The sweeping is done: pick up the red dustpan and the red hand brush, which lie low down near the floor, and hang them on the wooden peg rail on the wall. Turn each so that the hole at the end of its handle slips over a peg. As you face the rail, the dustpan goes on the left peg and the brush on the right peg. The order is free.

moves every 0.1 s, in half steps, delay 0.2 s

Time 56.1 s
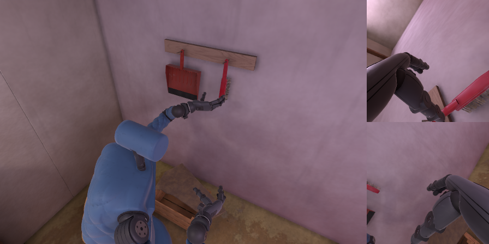C539 R525710392478517596595527517096t517487622i529606623m506607625r482607621e489744285 L540666513558477578420499560096t517513622i529396624m506393625r482393621e471720544

done
